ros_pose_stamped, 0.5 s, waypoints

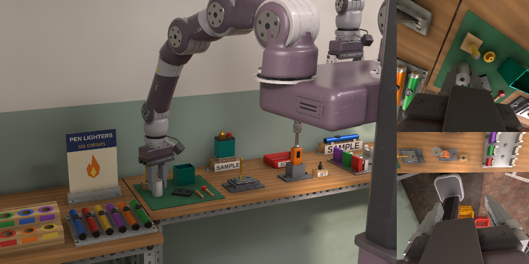R 294 -251 1126, 0 0 -100, 0 -100 0, 94. L 524 250 834, 0 0 -100, 14 -99 0, 29. Base. Camera -730 900 1408, 81 -51 -28, -54 -84 0
right_pose: {position: {x: 0.2937, y: -0.2510, z: 1.1260}, orientation: {x: 1.000, y: 0.000, z: -0.001, w: 0.000}}
right_gripper: {position: 0.0940}
left_pose: {position: {x: 0.5236, y: 0.2500, z: 0.8344}, orientation: {x: 0.998, y: 0.070, z: 0.000, w: 0.000}}
left_gripper: {position: 0.0290}
base: {forward: 0.0000, left: 0.0000, turn_left: 0.000}

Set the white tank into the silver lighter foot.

right_pose: {position: {x: 0.2944, y: -0.2508, z: 1.1255}, orientation: {x: 1.000, y: 0.000, z: -0.001, w: 0.000}}
left_pose: {position: {x: 0.5217, y: 0.2444, z: 0.8449}, orientation: {x: 0.998, y: 0.065, z: -0.001, w: 0.002}}
left_gripper: {position: 0.0179}
base: {forward: -0.0005, left: -0.0002, turn_left: 0.000}
